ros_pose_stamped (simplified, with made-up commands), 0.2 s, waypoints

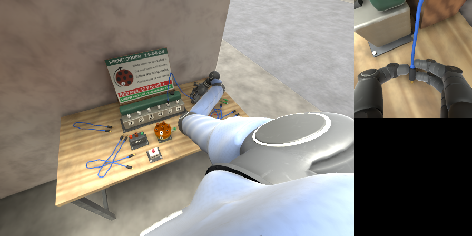R 763 -718 28, 35 37 -86, 71 -70 -2, 8, tips 0 -18 158, 15 9 160, -15 16 159. Base. Head -38 50. Camera 118 -57 900, 50 -40 -77, -62 -78 0
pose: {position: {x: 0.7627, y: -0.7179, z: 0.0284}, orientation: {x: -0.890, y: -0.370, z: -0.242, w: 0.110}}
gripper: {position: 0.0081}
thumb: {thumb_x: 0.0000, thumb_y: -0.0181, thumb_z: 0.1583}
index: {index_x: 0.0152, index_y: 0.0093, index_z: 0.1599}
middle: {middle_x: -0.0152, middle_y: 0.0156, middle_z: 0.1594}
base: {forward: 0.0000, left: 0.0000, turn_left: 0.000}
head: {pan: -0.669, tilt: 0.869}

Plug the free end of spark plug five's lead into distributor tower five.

pose: {position: {x: 0.7638, y: -0.7179, z: 0.0398}, orientation: {x: -0.890, y: -0.370, z: -0.241, w: 0.111}}
gripper: {position: 0.0000}
thumb: {thumb_x: 0.0000, thumb_y: -0.0114, thumb_z: 0.1549}
index: {index_x: 0.0152, index_y: 0.0032, index_z: 0.1566}
middle: {middle_x: -0.0152, middle_y: 0.0103, middle_z: 0.1568}
base: {forward: -0.0001, left: 0.0000, turn_left: 0.000}
